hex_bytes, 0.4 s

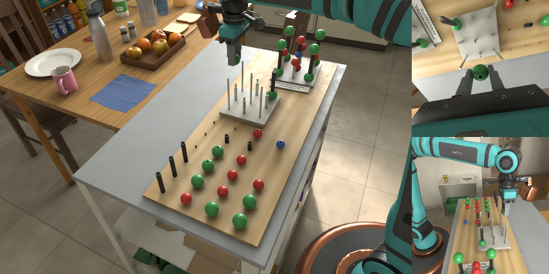R 53 505 868, 0 100 -1, -48 -1 -88, 34. Camera 689, -5 69 72, 100 7 0

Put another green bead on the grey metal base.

834651847800800800C82
